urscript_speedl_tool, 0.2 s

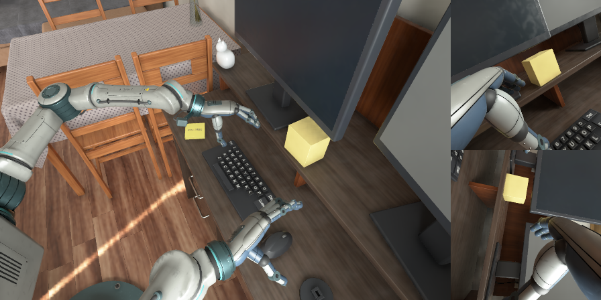R 111 518 213, 91 40 -10, 24 -30 92, 93, tips 15 -22 116, 21 116 111, 4 117 116, -13 117 112, -29 113 90. L 29 567 560, 49 85 -21, -87 46 -19, 93, tips 15 10 122, 21 -103 119, 4 -105 123, -13 -106 119, -28 -102 98. Camera 745, -2 75 66, 100 2 0

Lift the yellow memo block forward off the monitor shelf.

speedl(in_tool([0.015, 0.022, 0.140, -0.29, -0.34, -0.58]), a=5) # right
rq_move(0) # right
set_thumb([0.000, 0.000, 0.000]) # right
set_index([0.000, 0.000, 0.000]) # right
set_middle([0.000, 0.000, 0.000]) # right
set_ring([0.000, 0.000, 0.000]) # right
set_little([0.000, 0.000, 0.000]) # right
speedl(in_tool([0.005, -0.083, 0.122, 0.18, 0.16, 0.20]), a=5) # left
rq_move(0) # left
set_thumb([0.000, 0.000, 0.000]) # left
set_index([0.000, 0.000, 0.000]) # left
set_middle([0.000, 0.000, 0.000]) # left
set_ring([0.000, 0.000, 0.000]) # left
set_little([0.000, 0.000, 0.000]) # left
